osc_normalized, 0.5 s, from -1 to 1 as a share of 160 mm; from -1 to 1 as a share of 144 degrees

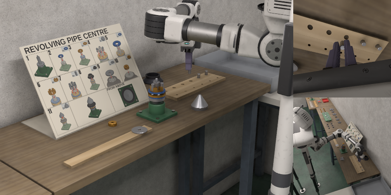R 733 -217 937, 0 0 -100, 49 -87 0, 11. Base. Camera -402 1193 1524, 65 -67 -37, -72 -69 -2

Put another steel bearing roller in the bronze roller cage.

[-0.179, 0.619, 0.367, 0.000, 0.000, 0.000, 0.88, 0.000, 0.000, 0.000]
